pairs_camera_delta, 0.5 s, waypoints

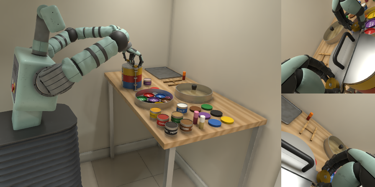R -30 -170 1286, -2 92 38, 100 1 3, 21, tips 12 23 104, 20 57 105, 5 56 104. L -81 -229 1421, -1 93 38, -99 -7 13, 21, tips 14 -23 104, 20 -55 105, 5 -57 105. Base. Camera 503, 3 -92 -38

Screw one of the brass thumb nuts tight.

R: position x=+1 y=-1 z=+1 rotation rx=-0.8 ry=+30.2 rz=+12.3 grip=-15 thumb thumb_x=+4 thumb_y=+16 thumb_z=-5 index index_x=-2 index_y=-8 index_z=-2 middle middle_x=+0 middle_y=-7 middle_z=-2 | L: position x=+1 y=-1 z=+2 rotation rx=-0.4 ry=+30.0 rz=+11.7 grip=-15 thumb thumb_x=-3 thumb_y=-7 thumb_z=-2 index index_x=+0 index_y=+3 index_z=-1 middle middle_x=+0 middle_y=+5 middle_z=-2 | base forward=+0 left=+0 turn_left=+0.0
